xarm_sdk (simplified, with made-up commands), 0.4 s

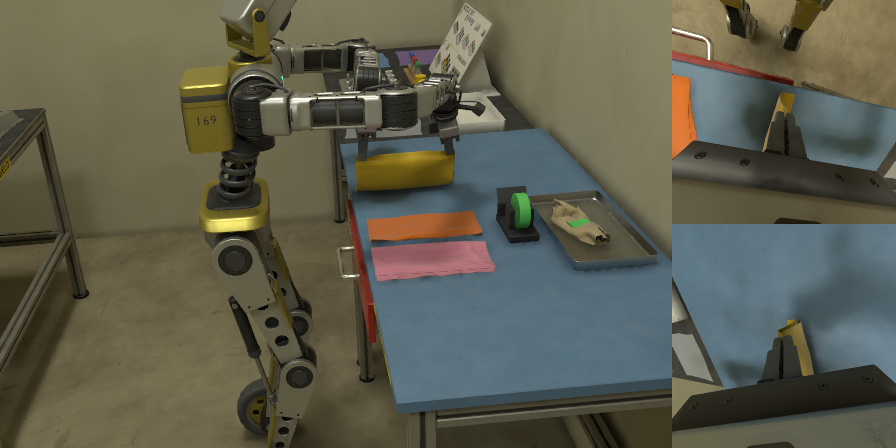R 524 52 987, 16 37 -92, -1 -93 -38, 2. L 299 57 988, -10 12 -99, 1 99 12, 2. Base. Camera 122 -1800 1713, 5 90 -44, 99 -8 -6
right.set_servo_cartesian([523.9, 52.0, 987.3, -157.6, -8.2, -4.1])
right.set_gripper_position(17)
left.set_servo_cartesian([298.9, 56.7, 988.3, 173.0, -5.6, -179.8])
left.set_gripper_position(17)
base.move(0.0, 0.0, 0.0)

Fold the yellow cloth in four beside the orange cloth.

right.set_servo_cartesian([522.9, 27.4, 971.2, -155.9, -8.3, -4.3])
right.set_gripper_position(0)
left.set_servo_cartesian([298.3, 33.0, 972.8, 169.7, -5.7, -179.5])
left.set_gripper_position(0)
